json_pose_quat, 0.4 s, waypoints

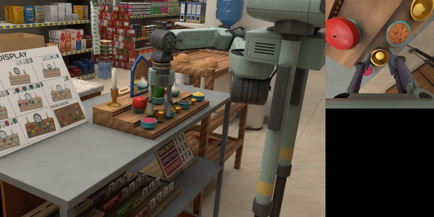R 530 17 73, -1 1 -100, -77 -64 0, 44. Base. Camera -62 1065 475, 46 -83 -31, -87 -50 5
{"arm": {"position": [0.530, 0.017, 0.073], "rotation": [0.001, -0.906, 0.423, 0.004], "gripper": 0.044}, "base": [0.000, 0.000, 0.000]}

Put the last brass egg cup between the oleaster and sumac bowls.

{"arm": {"position": [0.531, 0.017, 0.062], "gripper": 0.039}}
